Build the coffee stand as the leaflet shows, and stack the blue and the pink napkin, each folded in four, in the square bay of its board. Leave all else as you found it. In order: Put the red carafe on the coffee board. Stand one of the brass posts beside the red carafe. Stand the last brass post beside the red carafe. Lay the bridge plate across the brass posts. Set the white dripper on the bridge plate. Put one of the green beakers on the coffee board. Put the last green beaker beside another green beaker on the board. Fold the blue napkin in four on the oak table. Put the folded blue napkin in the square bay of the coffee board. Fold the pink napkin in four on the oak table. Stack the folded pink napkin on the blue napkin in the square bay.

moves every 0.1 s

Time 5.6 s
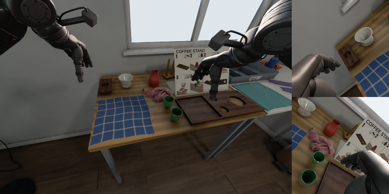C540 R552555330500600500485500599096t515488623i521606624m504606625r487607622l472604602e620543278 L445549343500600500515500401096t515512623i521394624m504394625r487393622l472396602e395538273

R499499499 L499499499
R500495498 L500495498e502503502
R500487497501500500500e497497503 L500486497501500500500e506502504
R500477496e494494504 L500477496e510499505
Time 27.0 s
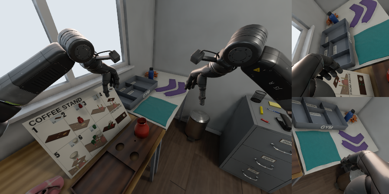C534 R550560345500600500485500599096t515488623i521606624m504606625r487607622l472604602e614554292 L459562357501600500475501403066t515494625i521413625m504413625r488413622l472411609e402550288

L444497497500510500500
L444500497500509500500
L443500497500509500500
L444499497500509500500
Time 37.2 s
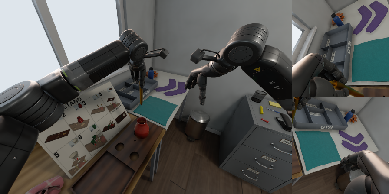C534 R550559345500600500485500599096t515488623i521606624m504606625r487607622l472604602e613554292 L496566370502600502498502400007t516463625i521441626m504440626r488427622l472425609e434541298

L516554501500493500500
L517554502500493500500
L516553501500493499500e514524504
L513548500501494499500e511515502
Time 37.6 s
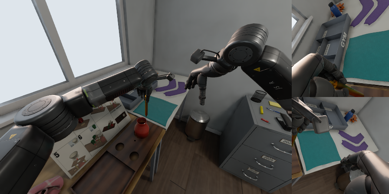C534 R550560345500600500485500599096t515488623i521606624m504606625r487607622l472604602e613554292 L503586371502600502507502400007t516463625i521441626m504440626r488427622l472425609e439552300

L509542500501494500500e511510501
L504531500500495500500
L501520499
L498508499
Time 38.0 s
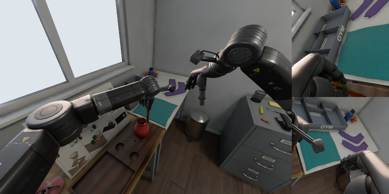C534 R550560345500600500485500599096t515488623i521606624m504606625r487607622l472604602e613554292 L505600371502600502513502401007t516463625i521441626m504440626r488427622l472425609e441557300

hold
hold
hold
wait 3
L498499499
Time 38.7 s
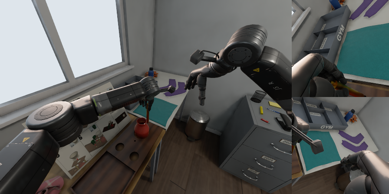C534 R550560345500600500485500599096t515488623i521606624m504606625r487607622l472604602e613554292 L505601371502600502513502401007t516463625i521441626m504440626r488427622l472425609e441557300

hold
hold
L499498498
hold
hold
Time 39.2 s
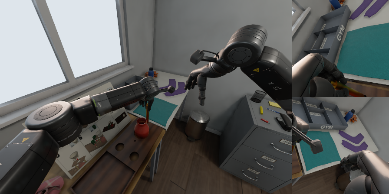C534 R550560345500600500485500599096t515488623i521606624m504606625r487607622l472604602e613554292 L505601371502600502513502401007t516463625i521441626m504440626r488427622l472425609e441557300

L499499499
L499501500
L499503500
L499504500
L499504500
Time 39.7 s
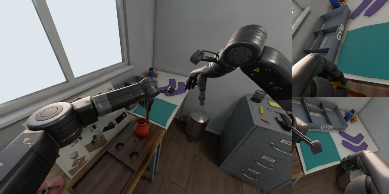C534 R550560345500600500485500599096t515488623i521606624m504606625r487607622l472604602e613554292 L505602371502600502513502401007t516463625i521441626m504440626r488427622l472425609e441558300

L499504500
L499504500
L499504500
L499504500
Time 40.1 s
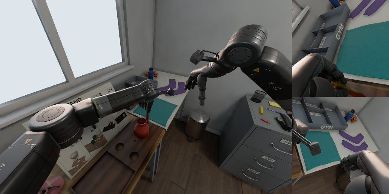C534 R550560345500600500485500599096t515488623i521606624m504606625r487607622l472604602e613554292 L505604372502600502513502401007t516463625i521441626m504440626r488427622l472425609e441560300

L499504499
L499503499
L499503499
L499502499
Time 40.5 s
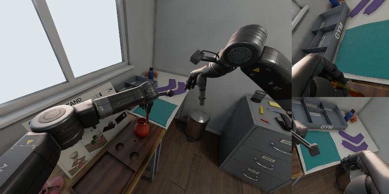C534 R550560345500600500485500599096t515488623i521606624m504606625r487607622l472604602e613554292 L504607372502600502513502401007t516463625i521441626m504440626r488427622l472425609e441561300

L499502498
L499502498
L499503499
L499503499
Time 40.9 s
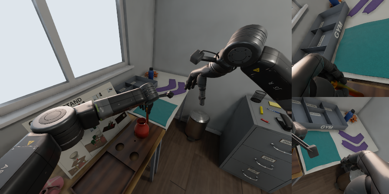C534 R550560345500600500485500599096t515488623i521606624m504606625r487607622l472604602e613554292 L504608372502600502513502401007t516463625i521441626m504440626r488427622l472425609e441562300

L499503499
L499503499
L499502499
L500501499
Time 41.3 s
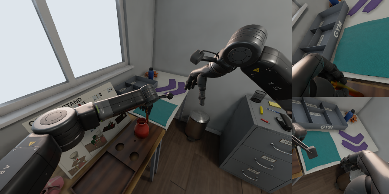C534 R550560345500600500485500599096t515488623i521606624m504606625r487607622l472604602e613554292 L504610372502600502513502401007t516463625i521441626m504440626r488427622l472425609e441563300

hold
hold
L499499499
hold
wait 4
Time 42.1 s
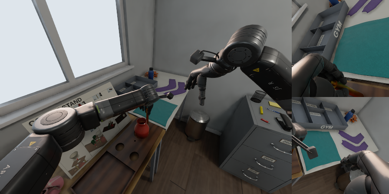C534 R550560345500600500485500599096t515488623i521606624m504606625r487607622l472604602e613554292 L505610372502600502513502401007t516463625i521441626m504440626r488427622l472425609e442563300

Lt497508499i499496500m500496499
Lt498507499
Lt499508499i498496500m501496499
Lt498511500i500496500m501495500
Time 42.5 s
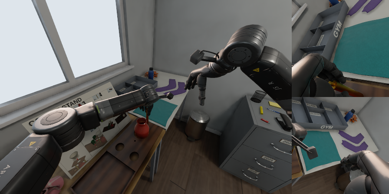C534 R550560345500600500485500599096t515488623i521606624m504606625r487607622l472604602e613554292 L505610372502600502513502401016t514468624i520438626m504437625r488427622l472425609e442563300

Lt497511500i501496500m500494500
Lt497507500i501496500m499494501
Lt498502500i501496500m499495501
Li501496499m500497500
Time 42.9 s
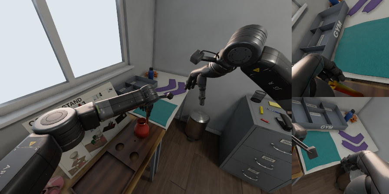C534 R550560345500600500485500599096t515488623i521606624m504606625r487607622l472604602e613554292 L505610372502600502513502401033t511479624i520433626m504429626r488427622l472425609e442563300

Li501496500
Li500496500
Li500497500
hold
hold
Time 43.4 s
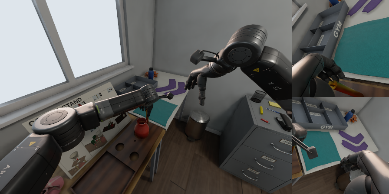C534 R550560345500600500485500599096t515488623i521606624m504606625r487607622l472604602e613554292 L505610372502600502513502401036t511478624i521428625m504428625r488427622l472425609e441563300

L499490498t504500500
L498480498
L495466498
L491457497500501500500
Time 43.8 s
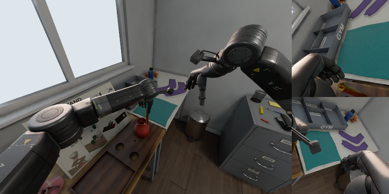C534 R550560345500600500485500599096t515488623i521606624m504606625r487607622l472604602e613554292 L503601372502600502513502401036t514478624i521427625m504428625r488427622l472425609e441559300

L485448495500503500500
L481447494500504500500e483472497
L478445493500504500500
L479445493500504500500
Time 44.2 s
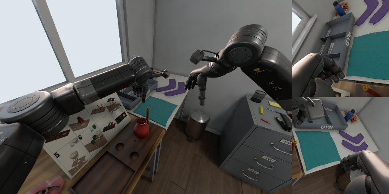C534 R550560345500600500485500599096t515488623i521606624m504606625r487607622l472604602e613554292 L497583370502600503509502400036t515478624i521427625m504428625r488427622l472425609e434549299

L478444493500504500500
L478445493500505500500
L474448492500505500500
L468453491499505501500e481477490
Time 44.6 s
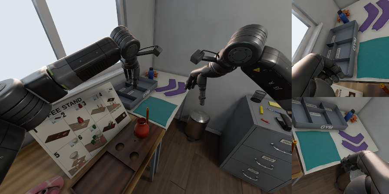C534 R550560345500600500485500599096t515488623i521606624m504606625r487607622l472604602e613554292 L487559367502600503502503400036t515478624i521427625m504428625r488427622l472425609e428539296

L459462489499504501500e474482488
L451471487500504500500e465490487
L446484486500505500500e459501486
L444491486500505500500e456506483
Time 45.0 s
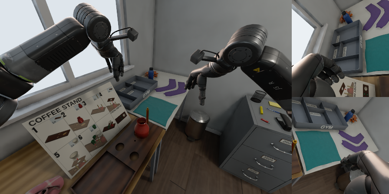C534 R550560345500600500485500599096t515488623i521606624m504606625r487607622l472604602e613554292 L468549363501600502495502400036t515478624i521427625m504428625r488427622l472425609e414535291

L443497485499504500500e457509481
L444499484499504500500e459509479
L443500484499504500500
L442499485500504500500
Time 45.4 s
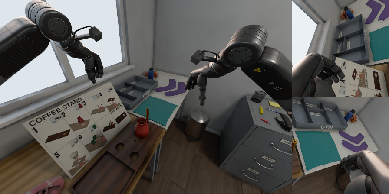C534 R550560345500600500485500599096t515488623i521606624m504606625r487607622l472604602e614554292 L445549357501600501490502401036t515478624i521427625m504428625r488427622l472425609e397539282

L443499485500504500500
L444499485500504501500
L443499485499504501500
L444499485499504500500e475507473
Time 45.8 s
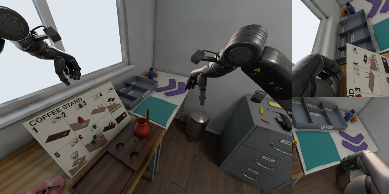C534 R550560345500600500485500599096t515488623i521606624m504606625r487607622l472604602e614554292 L422549351501600501484501401036t515478624i521427625m504428625r488427622l472425609e385543272

L444500485500505500500e477505473
L444500485500505500500
L444504485500504500500
L446512485499504500500
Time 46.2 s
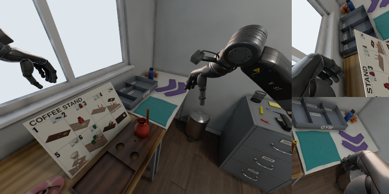C534 R550560345500600500485500599096t515488623i521606624m504606625r487607622l472604602e614554293 L400550345501600501478501403036t515478624i521427625m504428625r488427622l472425609e377546262

L451523487500505501500
L456532488500505501500
L463541490500504501500
L469546491500504500500
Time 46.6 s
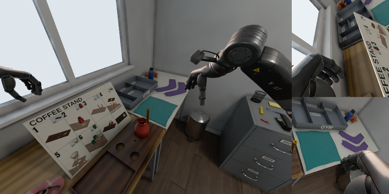C534 R550560345500600500485500599096t515488623i521606624m504606625r487607622l472604602e614554292 L384562341500600501472501404036t515478624i521427625m504428625r488427622l472425609e371554252

L474549493500504500500e490517478
L475550493500504500500
L476550493500504500500
L479548493500504501500
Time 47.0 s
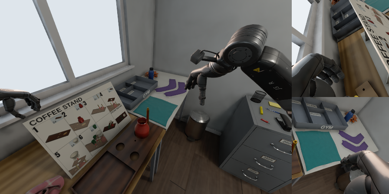C534 R550560345500600500485500599096t515488623i521606624m504606625r487607622l472604602e614554293 L373585339501600501466501406036t515478624i521427625m504428625r488427622l472425609e368560244

L487538495500503501500
L495526498500502500500
L500512499
L501503499
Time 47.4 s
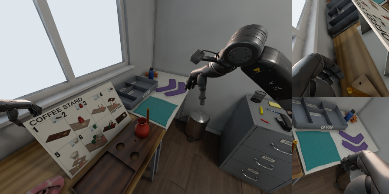C534 R550560345500600500485500599096t515488623i521606624m504606625r487607622l472604602e614554293 L370595338500600501463501407036t515478624i521427625m504428625r488427622l472425609e367564242

hold
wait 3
L502498500
hold
hold
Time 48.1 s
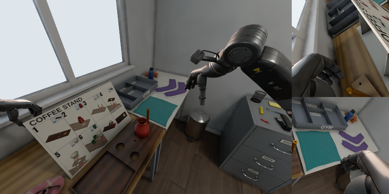C534 R550560345500600500485500599096t515488623i521606624m504606625r487607622l472604602e614554293 L371595338500600501463501407036t515478624i521427625m504428625r488427622l472425609e367564242

L501499499
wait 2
L501505499
L501513499
L501521499
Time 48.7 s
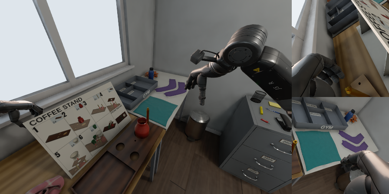C534 R550560345500600500485500599096t515488623i521606624m504606625r487607622l472604602e614554293 L371597338500600501463501407036t515478624i521427625m504428625r488427622l472425609e367565241

L501525499
L502526499
L502522499
L501515499
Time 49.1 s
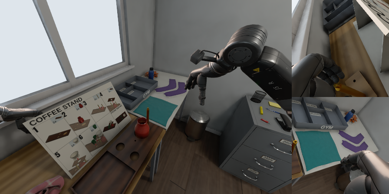C534 R550560345500600500485500599096t515488623i521606624m504606625r487607622l472604602e614554293 L371606338500600500463500407036t515478624i521427625m504428625r488427622l472425609e367568240

L501509499
hold
hold
hold
Lt501494501i500504501m500505501
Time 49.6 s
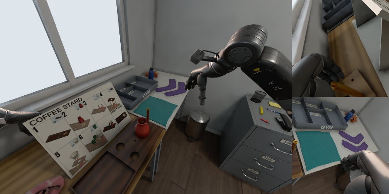C534 R550560345500600500485500599096t515488623i521606624m504606625r487607622l472604602e614554293 L371610338500600501463501407036t515478624i521427625m504428625r488427622l472425609e367569240

Lt501493501i501504501m499504501
Lt501492501i501504501m499504501
Lt501490500i500504500m500505500
Lt501490499i500504500m500505500
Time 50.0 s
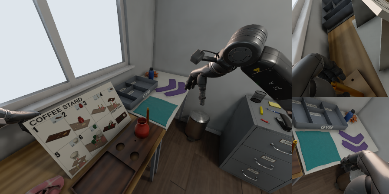C534 R550560345500600500485500599096t515488623i521606624m504606625r487607622l472604602e614554293 L371610338500600501463501407022t516469625i522432626m503433626r488427622l472425609e367569240

Lt501493500i500505500m500506500
Li500505500m500506499
Li499506499m501506499
Lt500496499i499505499m501507498
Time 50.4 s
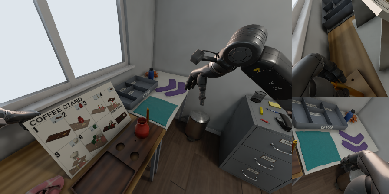C534 R550560345500600500485500599096t515488623i521606624m504606625r487607622l472604602e614554293 L371610338500600501463501407010t517464625i521439626m504439626r488427622l472425609e367569240

Lt499497499m501507498
Lt497498499m501508497
Lm500509496
Lt496497498m500508496
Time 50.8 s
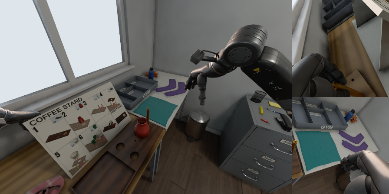C534 R550560345500600500485500599096t515488623i521606624m504606625r487607622l472604602e614554293 L371610338500600501463501407009t516466625i521442625m505441626r488427622l472425609e367569240

L501496499t496495498
L501490499
L501482499e499491501
L500476499e500491502
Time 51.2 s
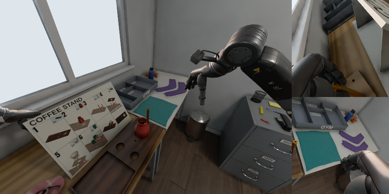C534 R550560345500600500485500599096t515488623i521606624m504606625r487607622l472604602e614554293 L371608338500600500463501407010t514467625i521442625m504442625r488427622l472425609e367567240

L500475499e500492503
L501479499
L501486499
hold
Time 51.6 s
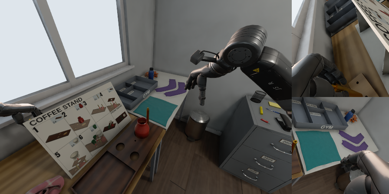C534 R550560345500600500485500599096t515488623i521606624m504606625r487607622l472604602e614554293 L371599338500600501463501407010t514467625i521442625m504442625r488427622l472425609e367565241

hold
L501498499
hold
L501496499
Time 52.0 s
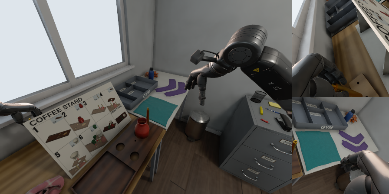C534 R550560345500600500485500599096t515488623i521606624m504606625r487607622l472604602e614554293 L371599338500600501463501407010t514467625i521442625m504442625r488427622l472425609e367565241

L501486499
L501472499500501500500
L501457499
L501447499500501500500
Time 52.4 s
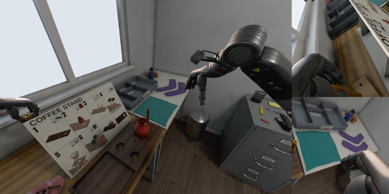C534 R550560345500600500485500599096t515488623i521606624m504606625r487607622l472604602e614554293 L371590338501600501462501407010t514467625i521442625m504442625r488427622l472425609e367563243

L501441499500501500500
L501441499499502500500
L501441499e509474519
L501441499500501500500
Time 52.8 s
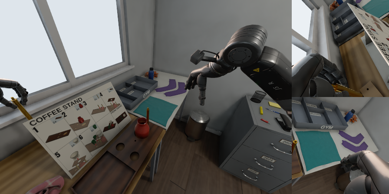C534 R550560345500600500485500599096t515488623i521606624m504606625r487607622l472604602e614554293 L371567338501600500461500408010t514467625i521442625m504442625r488427622l472425609e370555250

L505441499500501500500
L511444499500502500500
L525450500500502500500
L538462501500502500500
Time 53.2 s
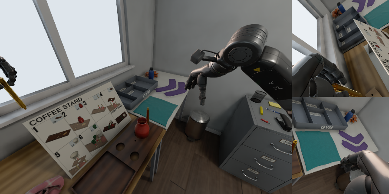C534 R550560345500600500485500599096t515488623i521606624m504606625r487607622l472604602e614554292 L375545338502600500459501409010t514467625i521442625m504442625r488427622l472425609e375543258

L549476501
L555488501500502500500
L557495501e504501506
L558498502e505499507
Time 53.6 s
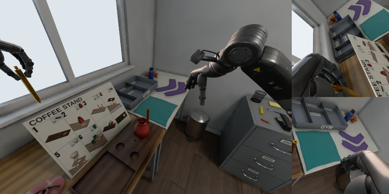C534 R550560345500600500485500599096t515488623i521606624m504606625r487607622l472604602e614554292 L396539339501600500457501410010t514467625i521442625m504442625r488427622l472425609e378542261

L557499501499501499500
L558499501499502499500
L558499501500502499500
L558499502
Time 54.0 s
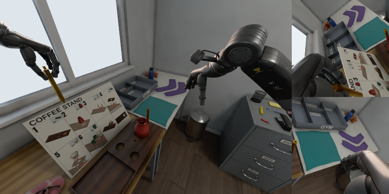C534 R550560345500600500485500599096t515488623i521606624m504606625r487607622l472604602e614554292 L419539340502600499455500411010t514467625i521442625m504442625r488427622l472425609e381541267

L558499501500501499500e516494517
L558501501500502499500e518492518
L556506501
L554514501500502500500
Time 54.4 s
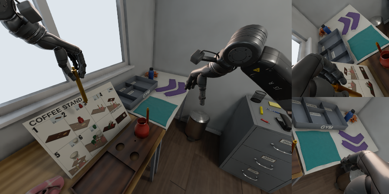C534 R550560345500600500485500599096t515488623i521606624m504606625r487607622l472604602e614554292 L442540341502600499453500412010t514467625i521442625m504442625r488427622l472425609e388539274

L549524501
L544532501500501499500
L538540501500501499500
L533544500500502499500
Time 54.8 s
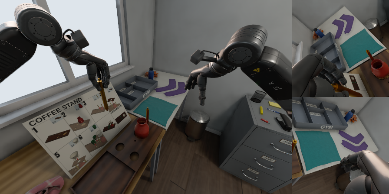C534 R550560345500600500485500599096t515488623i521606624m504606625r487607622l472604602e614554292 L461553342503600499452500412010t514467625i521442625m504442625r488427622l472425609e393544280

L530546500
L529548500500501499500e506521508
L530547500500501499500e509519509
L530547500
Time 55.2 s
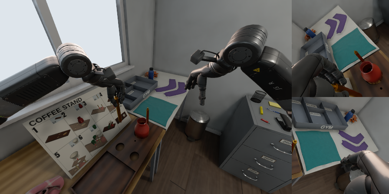C534 R550560345500600500485500599096t515488623i521606624m504606625r487607622l472604602e614554292 L473572343503600498450500413010t514467625i521442625m504442625r488427622l472425609e396552284

L530548500500502500500
L528547500
L524544500
L518540500500501499500
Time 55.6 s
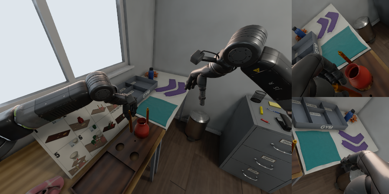C534 R550560345500600500485500599096t515488623i521606624m504606625r487607622l472604602e614554292 L484591343503600498449500414010t514467625i521442625m504442625r488427622l472425609e402562288

L509530499
L502520499
L499508499
hold
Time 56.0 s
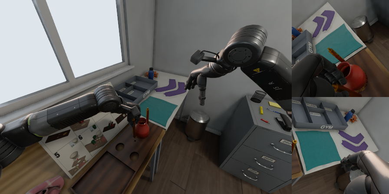C534 R550560345500600500485500599096t515488623i521606624m504606625r487607622l472604602e614554292 L487601343504600498448500415010t514467625i521442625m504442625r488427622l472425609e403567288

hold
hold
hold
L498499499
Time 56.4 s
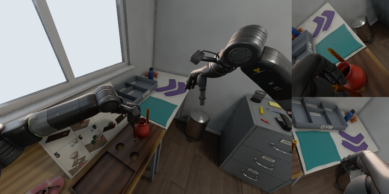C534 R550560345500600500485500599096t515488623i521606624m504606625r487607622l472604602e614554292 L487601343504600498448500415010t514467625i521442625m504442625r488427622l472425609e403567288

L497499499
hold
hold
hold
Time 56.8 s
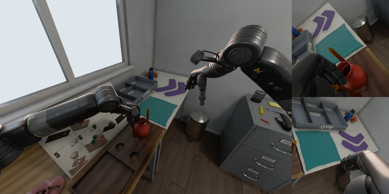C534 R550560345500600500485500599096t515488623i521606624m504606625r487607622l472604602e614554292 L487601343504600498448500415010t514467625i521442625m504442625r488427622l472425609e402567288

L500499498
L501499498499501500500
L502499498498501500500
hold
